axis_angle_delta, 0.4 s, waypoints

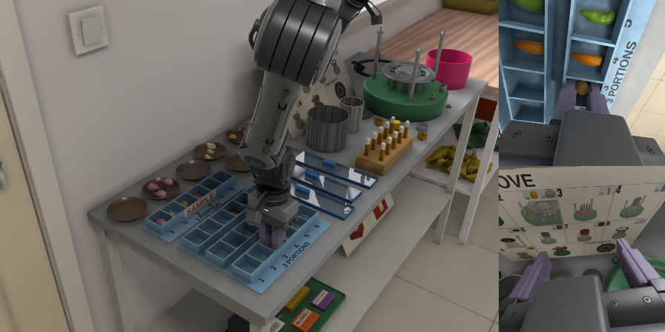R 349 -278 255, 48 -7 -87, 8 -99 12, 94. L 101 392 22, -1 0 -100, -100 2 1, 20. Base. Camera -356 1075 739, 51 -67 -53, -80 -60 0

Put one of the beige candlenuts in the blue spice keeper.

right position: 0.0 0.0 0.0
left position: 0.0 0.0 -0.1; rotation: 0.47 -0.41 0.78 0.2; gripper: 2.3
base: 0.0 0.0 0.0
